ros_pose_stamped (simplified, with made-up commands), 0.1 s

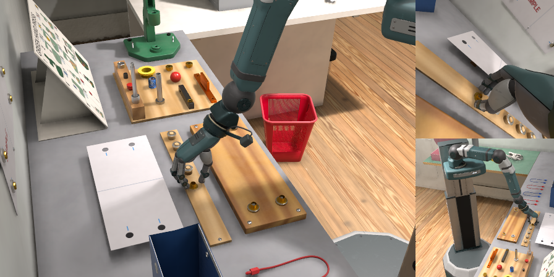R 426 473 8, 0 0 -100, 63 77 0, 24, tips 15 27 125, 24 66 126, 6 66 126. Base. Camera -135 1216 811, 46 -66 -59, -82 -57 0
pose: {position: {x: 0.4256, y: 0.4726, z: 0.0079}, orientation: {x: -0.336, y: -0.942, z: 0.001, w: 0.001}}
gripper: {position: 0.0238}
thumb: {thumb_x: 0.0148, thumb_y: 0.0275, thumb_z: 0.1247}
index: {index_x: 0.0241, index_y: 0.0663, index_z: 0.1261}
middle: {middle_x: 0.0063, middle_y: 0.0663, middle_z: 0.1255}
base: {forward: 0.0000, left: 0.0000, turn_left: 0.000}

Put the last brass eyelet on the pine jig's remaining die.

pose: {position: {x: 0.4258, y: 0.4730, z: 0.0034}, orientation: {x: -0.337, y: -0.942, z: 0.001, w: -0.001}}
index: {index_x: 0.0240, index_y: 0.0664, index_z: 0.1261}
middle: {middle_x: 0.0062, middle_y: 0.0663, middle_z: 0.1255}
